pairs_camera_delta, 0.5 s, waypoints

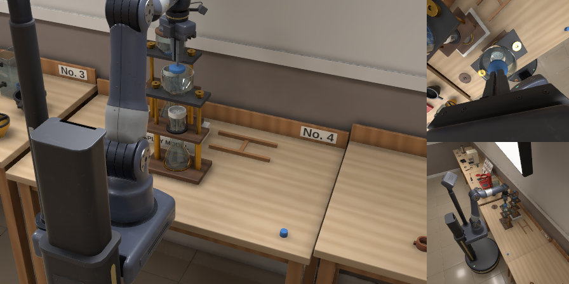R -109 -259 1706, -4 83 55, 74 39 -54, 7. Base. Camera 1878, 4 -84 -55

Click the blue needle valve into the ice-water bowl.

position x=-2 y=+59 z=+39 grip=-7 | base forward=+0 left=+0 turn_left=+0.0
